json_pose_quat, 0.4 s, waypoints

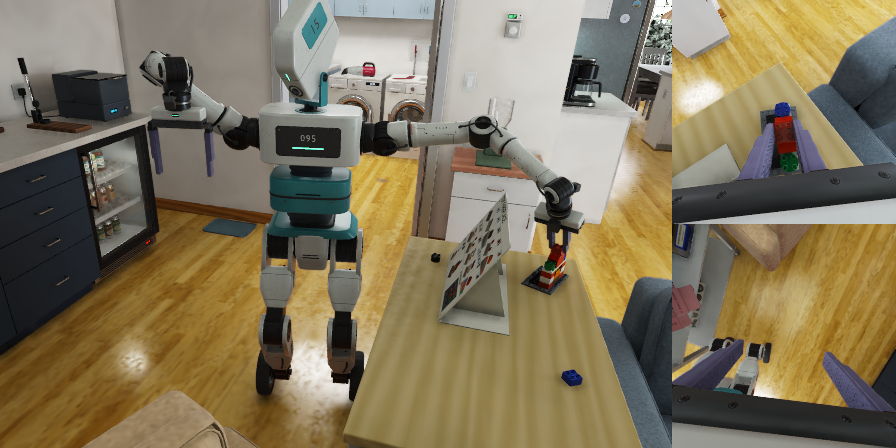R 406 -304 394, 0 0 -100, 0 -100 0, 128. L 215 806 134, -40 32 -86, 63 78 0, 31. Base. Camera 1628 164 812, -91 -4 -41, -6 100 3
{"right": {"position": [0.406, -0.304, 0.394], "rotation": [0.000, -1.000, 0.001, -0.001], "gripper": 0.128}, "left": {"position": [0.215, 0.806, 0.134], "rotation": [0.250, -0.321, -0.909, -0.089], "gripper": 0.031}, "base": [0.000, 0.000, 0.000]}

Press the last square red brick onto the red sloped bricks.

{"right": {"position": [0.407, -0.303, 0.394], "rotation": [0.000, -1.000, 0.001, 0.000]}, "left": {"position": [0.215, 0.806, 0.116], "rotation": [0.248, -0.322, -0.910, -0.087], "gripper": 0.000}, "base": [0.001, 0.000, 0.000]}
